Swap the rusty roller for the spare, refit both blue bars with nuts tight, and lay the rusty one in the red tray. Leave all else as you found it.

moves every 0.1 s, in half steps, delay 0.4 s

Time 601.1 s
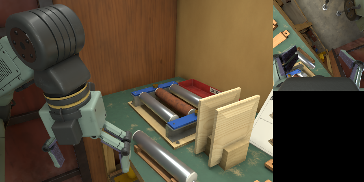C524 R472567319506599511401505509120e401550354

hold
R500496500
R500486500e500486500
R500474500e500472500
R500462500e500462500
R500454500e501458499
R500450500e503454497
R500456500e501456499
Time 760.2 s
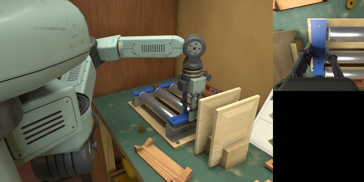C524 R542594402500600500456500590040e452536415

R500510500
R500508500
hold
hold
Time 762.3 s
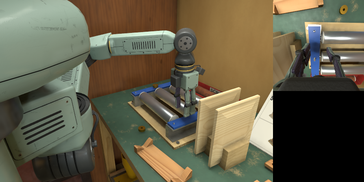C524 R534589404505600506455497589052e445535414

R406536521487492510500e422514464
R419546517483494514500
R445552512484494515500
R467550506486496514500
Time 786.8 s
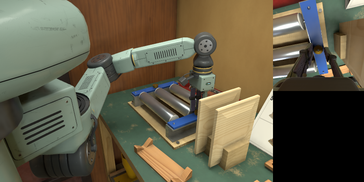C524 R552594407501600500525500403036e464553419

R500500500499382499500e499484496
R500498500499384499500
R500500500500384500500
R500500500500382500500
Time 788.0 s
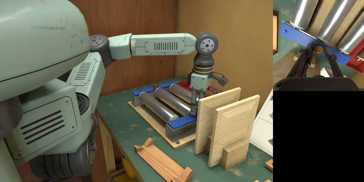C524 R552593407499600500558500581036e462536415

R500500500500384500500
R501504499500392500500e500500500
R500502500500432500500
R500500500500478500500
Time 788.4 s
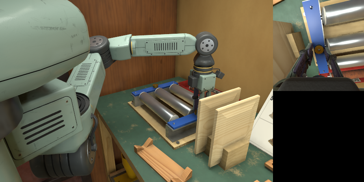C524 R552594407500600500463500593036e462536414

hold
hold
R500500500500502500464
hold
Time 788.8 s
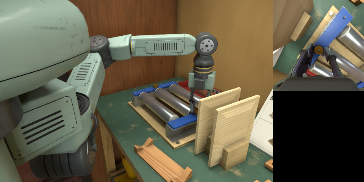C524 R552594407500600500410500544036e462536415

hold
hold
hold
hold
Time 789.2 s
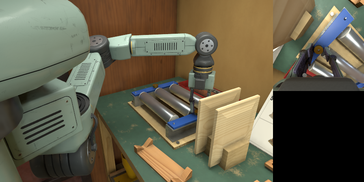C524 R552594407500600500410500543035e462536415

hold
hold
R501500499500508500500
R501500499500550500500
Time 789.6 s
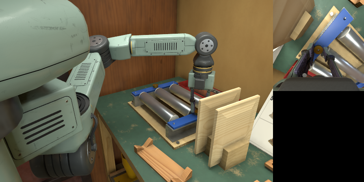C524 R552594407500600500410500543028e462536415

R501500499500594500500
R501500499500616500500
R501500499500618500500
R501500499500620500500
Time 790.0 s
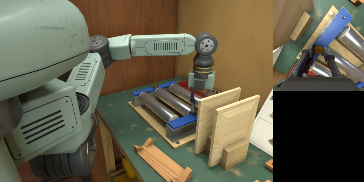C524 R552594407500600500413500549028e462536415

R501500499500620500500
R501500499500620500500
R501500499500620500500e507534507
R501500499500620500500e504508502
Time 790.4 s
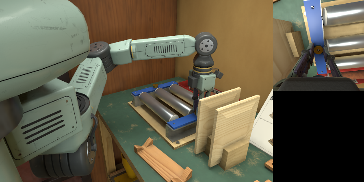C524 R552594407500600500479500598028e463542416

R500500497500620500500e499494499
R500500497500620500500
R500500497500618500500
R500500497500602500500e503500500
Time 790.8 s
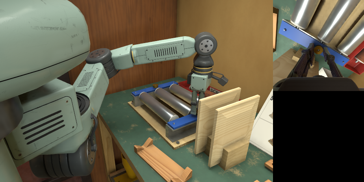C524 R552594408500600500564500577028e464548418

R500500497500582500500e497484497
R500500497500574500500
R500500497499576501500
R501500499499576501500
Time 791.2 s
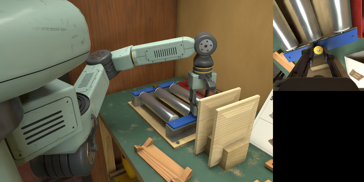C524 R552594408500600500600500500028e464549418

R501500499500570500500
R501500499501546499500
hold
hold
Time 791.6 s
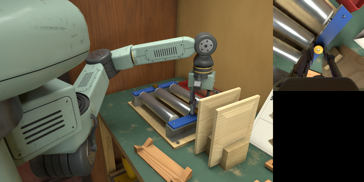C524 R552594407500600500585500447028e463549418

R501500499500520500500e496478496
R501500499500540500500e494472494
R500500500500548500500
R500500500500544500500
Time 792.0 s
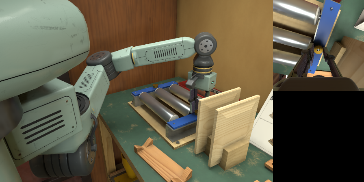C524 R552594407500600500568500427028e464550418

R501500499500528500500
R501500499
hold
hold
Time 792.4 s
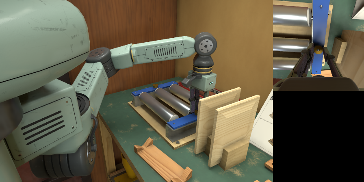C524 R552594407500600500546500411028e463547418

R501500499500502500532
hold
hold
hold
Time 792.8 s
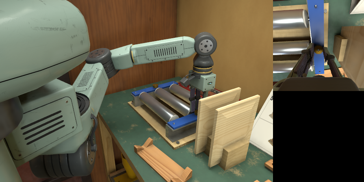C524 R552594407500600500539500408028e463548418

hold
hold
hold
hold
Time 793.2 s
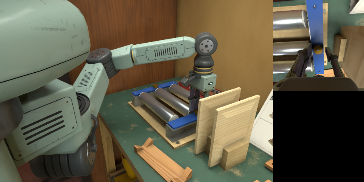C524 R552594407500600500538500407048e464548418

R500492500500498500500
R500476500501496499500
R501460501506482489500
R501448501515458475500
R501442501518442464500
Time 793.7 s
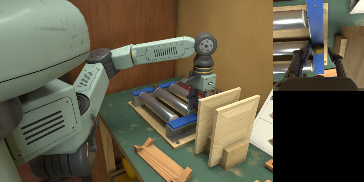C524 R552594407500600500538500407060e463548418

R503442503516436456500
R503444503512436452500
R503444503508436448500
R503444503503440445500
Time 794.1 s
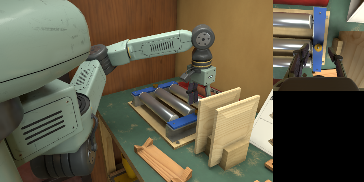C524 R552586407509599507553501415060e459543417

R503444503498446446500
R501454501498460458500
R503472500499478476500
R501488501499492490500
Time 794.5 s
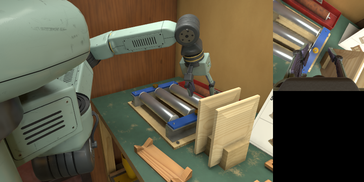C524 R553573408535590528584483449060e446537415

hold
hold
R500500497500500500500
hold
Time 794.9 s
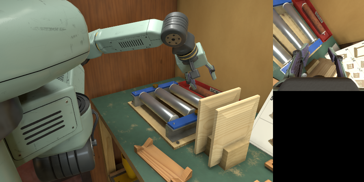C524 R553564408550577540587457474060e439535413

R500500500
hold
hold
hold
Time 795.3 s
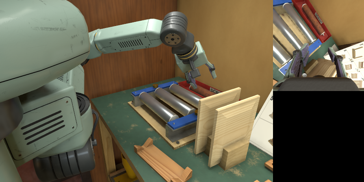C524 R553563408551576541586455476060e439535413

hold
hold
hold
hold
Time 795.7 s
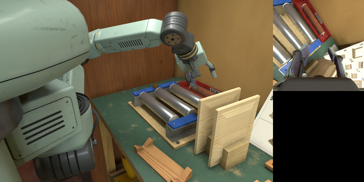C524 R553563408551576541586455476060e439535413

hold
hold
hold
hold
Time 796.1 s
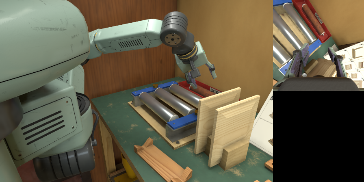C524 R553563408551576541586455476060e439535413

done
